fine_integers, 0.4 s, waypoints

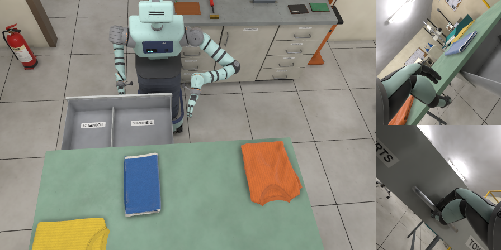R 271 -267 666, 77 0 -64, 64 0 77, 0, tips 13 34 103, 18 40 104, 4 36 103. L 534 169 899, 41 -10 -91, -88 22 -42, 44, tips 13 -11 104, 17 -68 105, 3 -68 105. Base. Camera 1387 -10 2289, -48 10 -87, 10 99 6
27146,-26706,66587,16985,17007,7897,0,1285,3438,10304,1791,4005,10441,355,3552,10344,53372,16861,89889,-17382,22376,-4947,4431,1268,-1108,10396,1747,-6794,10510,350,-6804,10507,0,0,0

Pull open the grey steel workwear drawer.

25181,-26863,66783,16982,17008,7887,0,1683,6612,8459,1433,1697,9007,470,2707,9750,53334,16866,89921,-17379,22373,-4948,4461,1278,-1081,10395,1744,-6816,10512,353,-6735,10508,9,0,0
